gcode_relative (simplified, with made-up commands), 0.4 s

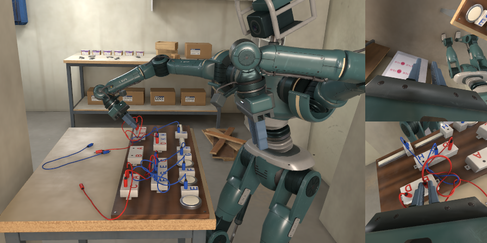R 360 -456 935, -53 52 -67, 70 71 -1, 11. L 412 332 1142, -24 11 -97, -39 -92 -1, 26. Base. Camera 976 848 1432, -53 -79 -31, -84 55 3

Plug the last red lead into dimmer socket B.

T1 G91 G1 X0.8 Y3.8 Z-5.3 A0.0 B0.0 C0.0 S6.9
